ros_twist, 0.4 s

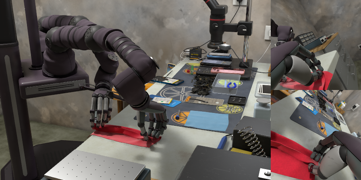R 241 -805 21, 4 3 -100, 84 54 5, 13, tips 15 28 140, 21 56 141, 4 56 140, -12 54 136, -27 57 121. L 95 -658 27, -31 -56 -77, 17 77 -62, 0, tips 13 -37 140, 22 -45 142, 4 -46 140, -13 -42 136, -27 -45 121. Camera -153 -1778 564, 32 88 -34, 94 -35 -3

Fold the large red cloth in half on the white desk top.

right_twist: {linear: {x: -0.009, y: -0.008, z: 0.001}, angular: {x: 0.00, y: 0.00, z: 0.00}}
right_gripper: {position: 0.027}
right_thumb: {thumb_x: 0.000, thumb_y: -0.023, thumb_z: 0.000}
right_index: {index_x: 0.000, index_y: 0.020, index_z: 0.000}
right_middle: {middle_x: 0.000, middle_y: 0.021, middle_z: 0.000}
right_ring: {ring_x: 0.000, ring_y: 0.025, ring_z: -0.001}
right_little: {little_x: 0.000, little_y: 0.023, little_z: 0.000}
left_twist: {linear: {x: 0.000, y: 0.000, z: 0.000}, angular: {x: 0.00, y: 0.00, z: 0.00}}
left_gripper: {position: 0.000}
left_thumb: {thumb_x: 0.000, thumb_y: 0.000, thumb_z: 0.000}
left_index: {index_x: 0.000, index_y: 0.000, index_z: 0.000}
left_middle: {middle_x: 0.000, middle_y: 0.000, middle_z: 0.000}
left_ring: {ring_x: 0.000, ring_y: 0.000, ring_z: 0.000}
left_little: {little_x: 0.000, little_y: 0.000, little_z: 0.000}
